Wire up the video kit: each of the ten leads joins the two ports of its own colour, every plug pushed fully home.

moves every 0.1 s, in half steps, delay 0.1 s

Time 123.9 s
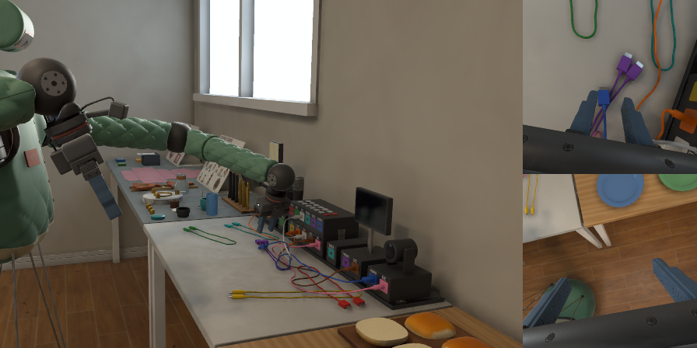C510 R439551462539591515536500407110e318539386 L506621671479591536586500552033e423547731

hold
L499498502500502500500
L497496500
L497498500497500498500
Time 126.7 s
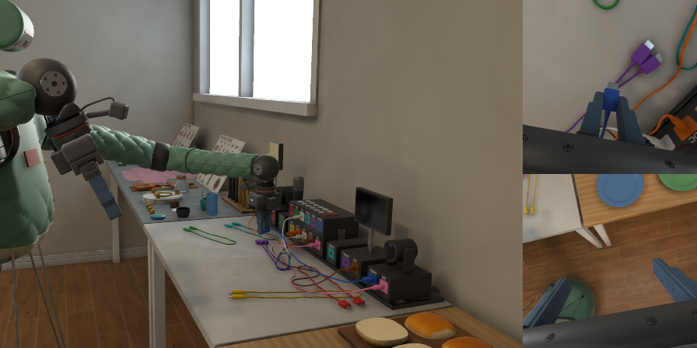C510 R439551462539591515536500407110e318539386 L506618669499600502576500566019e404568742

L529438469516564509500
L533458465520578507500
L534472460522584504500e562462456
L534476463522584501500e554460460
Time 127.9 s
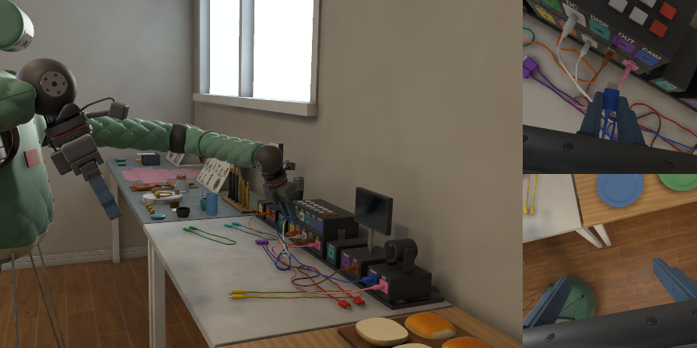C510 R439551462539591515536500407110e318539386 L529602646539589524555498417019e425548729

L539530494504536491500
L533530506501514496500
L519516508
hold
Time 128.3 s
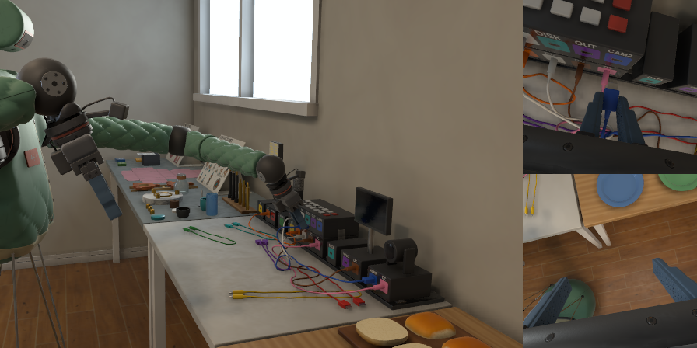C510 R439551462539591515536500407110e318539386 L537608644549586516535498406019e425550729

L496496502500500500500
hold
hold
L513500507
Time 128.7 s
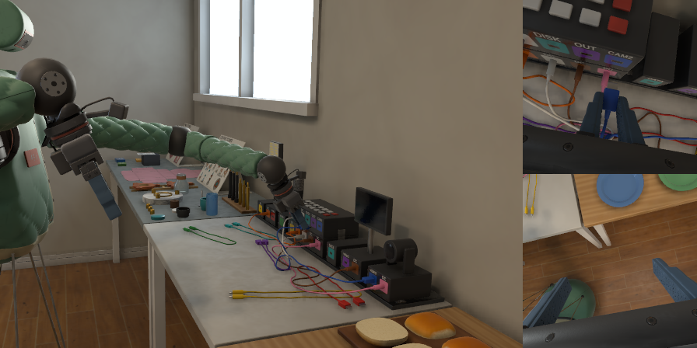C510 R439551462539591515536500407110e318539386 L537608645549586516535498406019e425550729

L526500512501500498500
L531500515
L529498514
L525498510e512498487
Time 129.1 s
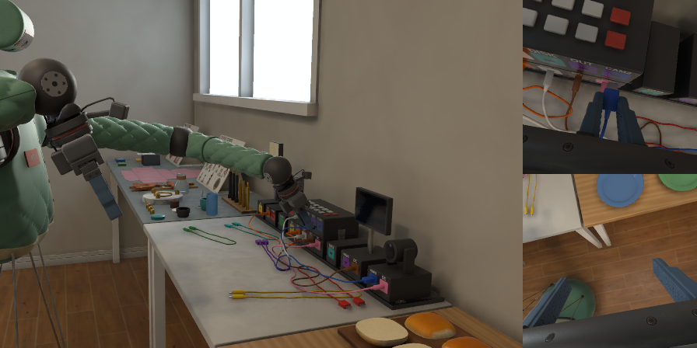C510 R439551462539591515536500407110e318539386 L543609647549585517535498406019e426551727

L519496508
L516498509
L519498511
hold
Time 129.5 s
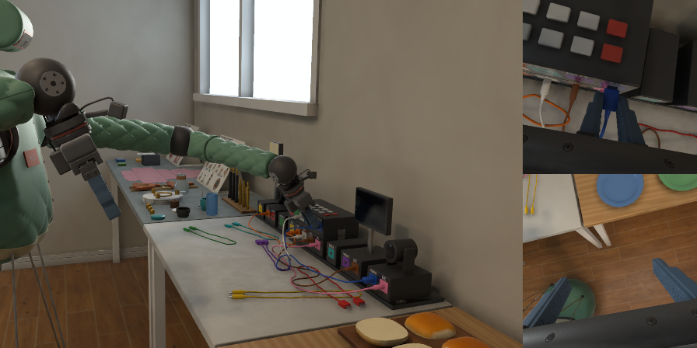C510 R438551462540591515536500407110e318539386 L546609648549586516535498406019e428550726

L510498507501500496500
L510498507
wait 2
L511498508
L513498509
hold
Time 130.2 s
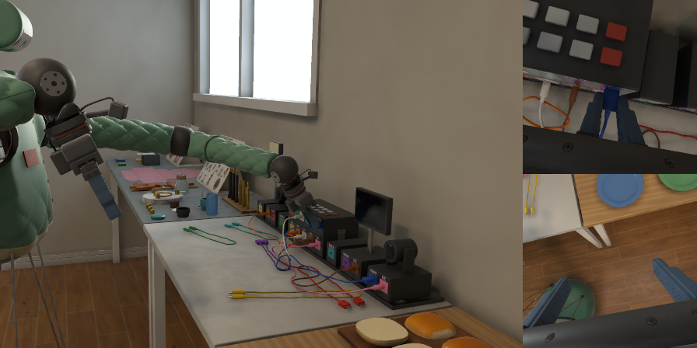C510 R439551462539591515536500407110e319539386 L546609648548586516535498406019e428550725

hold
L516498509
hold
L517498510
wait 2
L510498507
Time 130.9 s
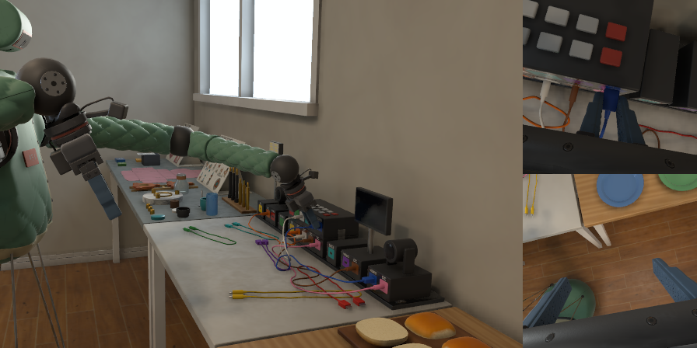C510 R439551462539591515536500407110e319539386 L546609648547587516535498406019e428550725

L502498504
L498498503
L496498502
hold
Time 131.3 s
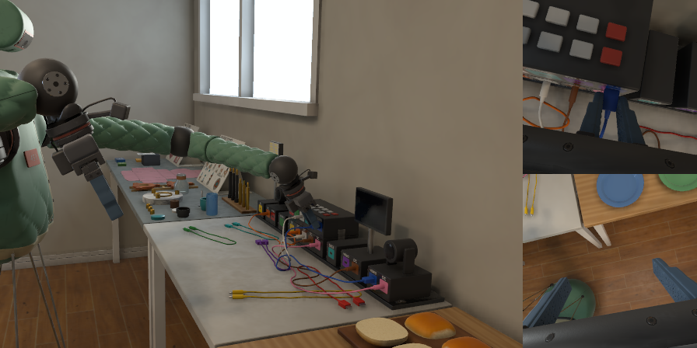C510 R439551462539591515536500407110e319539386 L546609648549585516535498406019e428551726

hold
hold
hold
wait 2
L496498502500500500511
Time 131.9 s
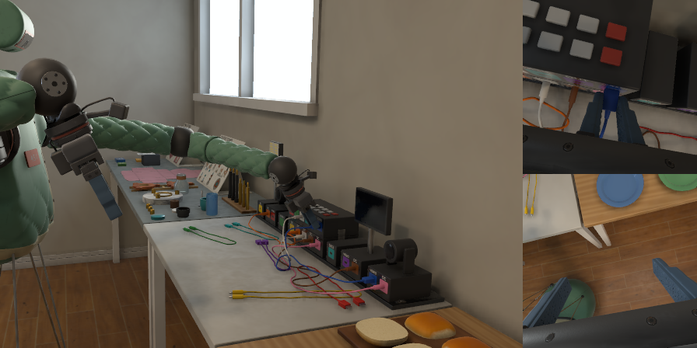C510 R439551462539591515536500407110e318539386 L546609648550585517535498406019e427551726

hold
hold
hold
L497496500
hold
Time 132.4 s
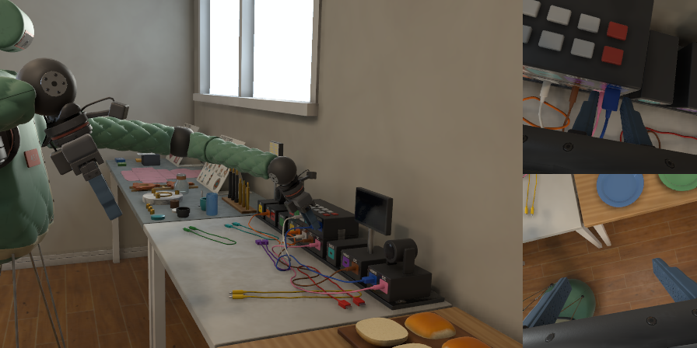C510 R439551462539591515536500407110e318539386 L546609648550585517535498406030e427551726

L494488498
L485474497
L466460500500494500500e497480508
L444448506499482502500
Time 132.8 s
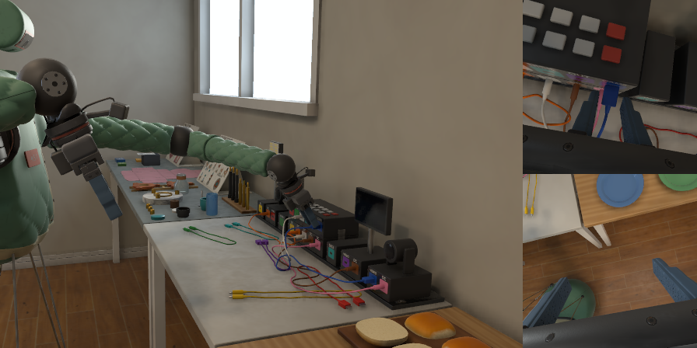C510 R439551462539591515536500407110e318539386 L544606648550585517535498406030e427550727

L425458522498464503500
L411486544498444506500
L405508562498428506500e480514518
L405518570496422505500e481514516
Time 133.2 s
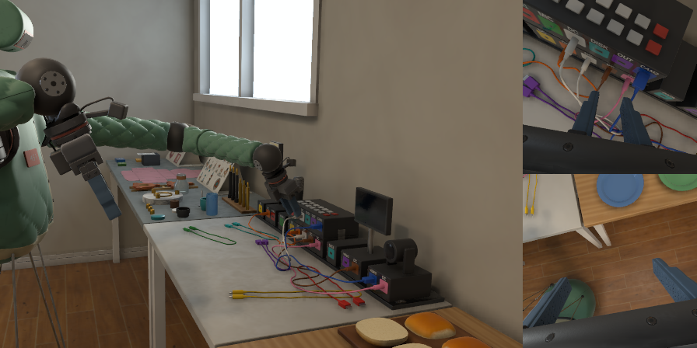C510 R439551462540591515536500407110e318539386 L528600654540586530562498421030e423547732

L409524578496418505500
L420530583495416506500
L435536586494416505500e474536516
L446542592493414503500e474518518
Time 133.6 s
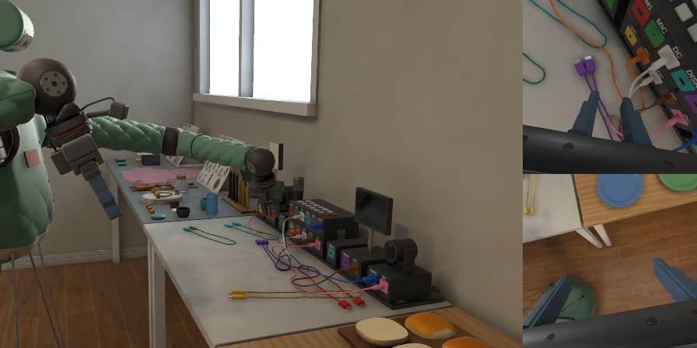C510 R439551462539591515536500407110e318539386 L511606670515589544595499469030e416552737

L456550592494420501500e476504520
L466554581496430502500e477514515
L475556558496448502500e483526507
L488550526497476500500
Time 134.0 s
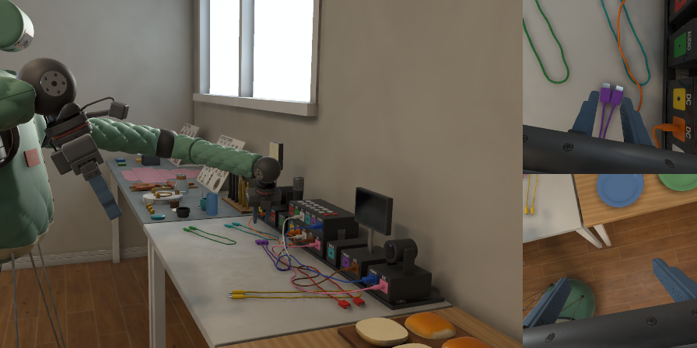C510 R439551462539591515536500407110e318539386 L502617688490591541597500524030e410555742

L495532506
L497514500500500500500
hold
hold
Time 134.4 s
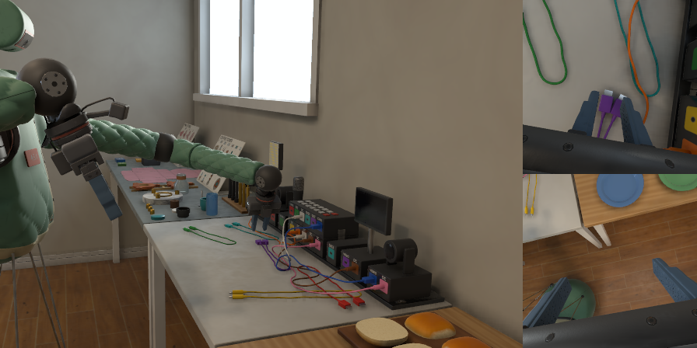C510 R439551462539591515536500407110e318539386 L502623689487591540595500530030e408558742

L494506508
L488516516
L484524523
L484524523501502498500
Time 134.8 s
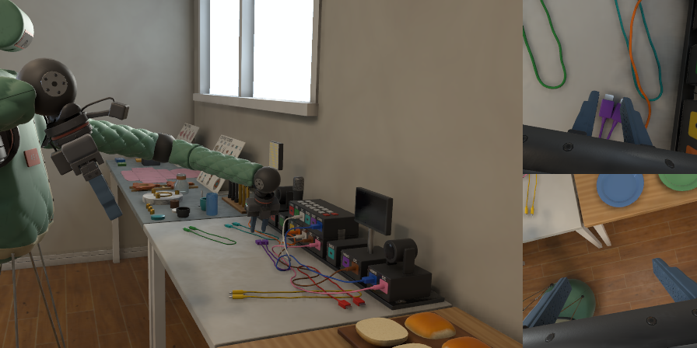C510 R439551462539591515536500407110e318539386 L500626691487591540595500530030e407559743

L484524523
L485522517
L492518511
L496516505
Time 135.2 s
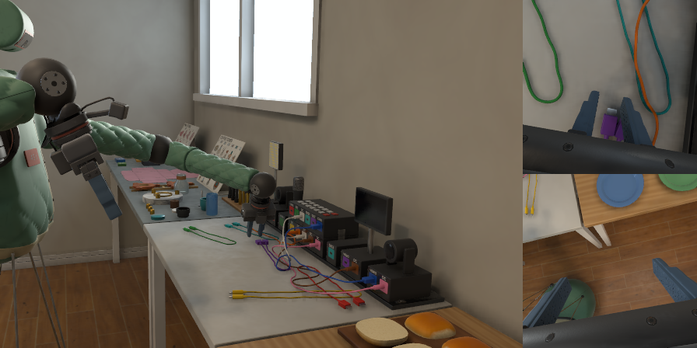C510 R439551462539591515536500407110e318539386 L498631695488591540596500529030e403561745

L499516502
L498516499
L499510494e511502491
L504502488
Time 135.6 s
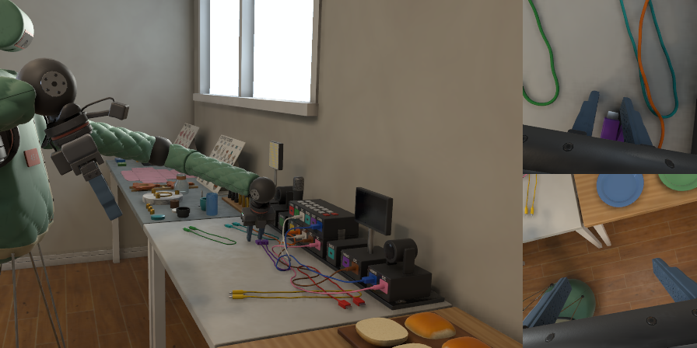C510 R439551462539591515536500407110e318539386 L498635695488591541596500529030e403562745

L510498493
L514498501
L504498501
L494498495
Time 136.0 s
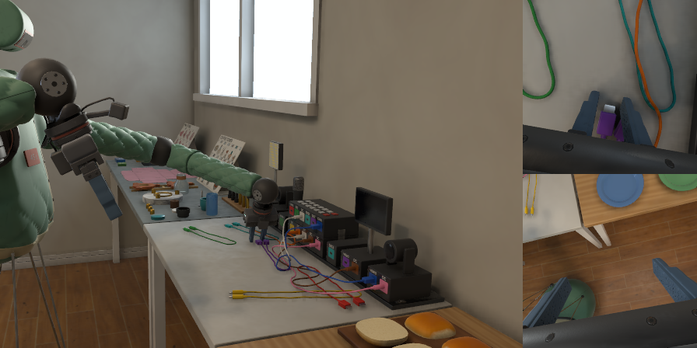C510 R439551462539591515536500407110e318539386 L500635694488591540596500529030e405562744

L493498490
L499498484
L504498478
L505498479
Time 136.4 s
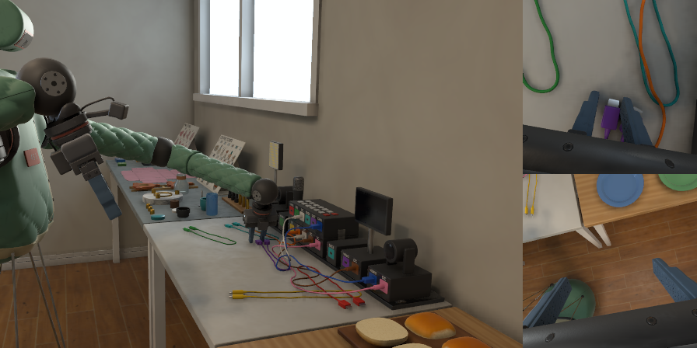C510 R439551462539591515536500407110e318539386 L500635691488591541596500529030e406563743

L505498479
L506498482
L503498490
L500498497
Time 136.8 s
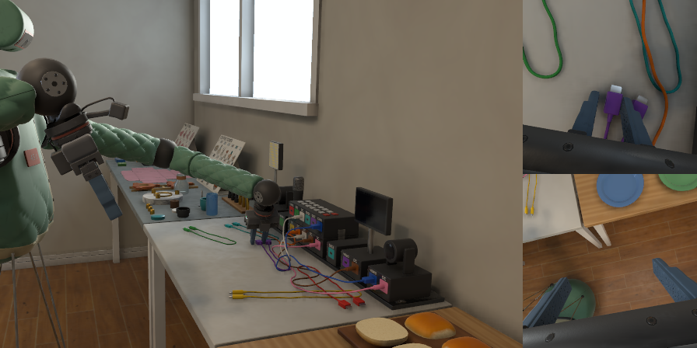C510 R439551462539591515536500407110e318539386 L501635687488591541596500529030e408564740

hold
hold
L497498500500500500470
hold
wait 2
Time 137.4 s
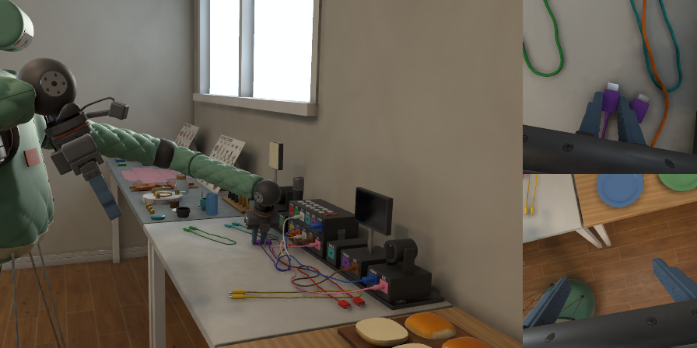C510 R439551462539591515536500407110e318539386 L501635686488590541596500529019e409564740

hold
hold
L499480502
L499460502e506482502
L498434496498502499500e508470503
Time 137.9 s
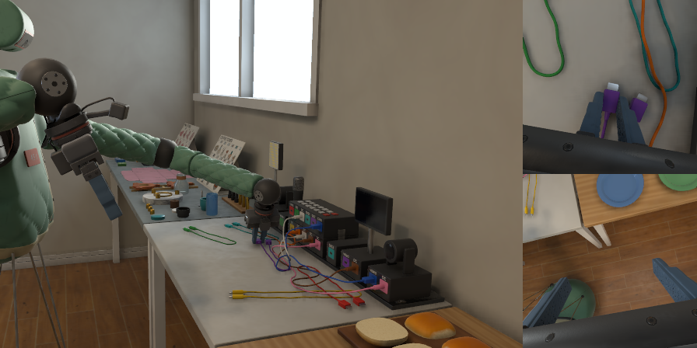C510 R439551462539591515536500407110e318539386 L501633686488591541596500529019e409564740

L496420485500508500500e508468503
L492424453500522500500e517474493
L490442421500536500500e527482483
L492460403500546500500e537486473
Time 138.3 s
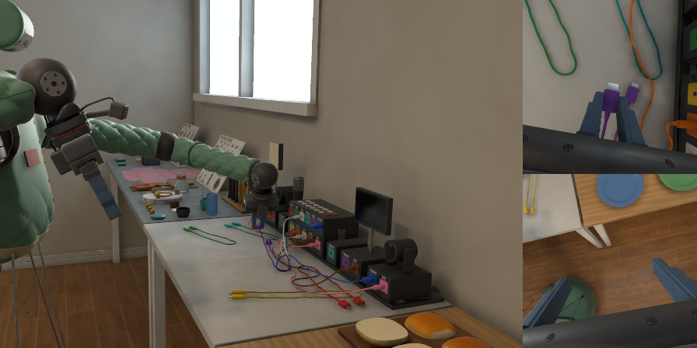C510 R439551462539591515536500407110e318539386 L500618680493591541598499518019e410557741

L494468392500552500500e542490466
L499478388500552500500e547494460
L507482391500550500500e551492453
L516482388500552500500e556492447
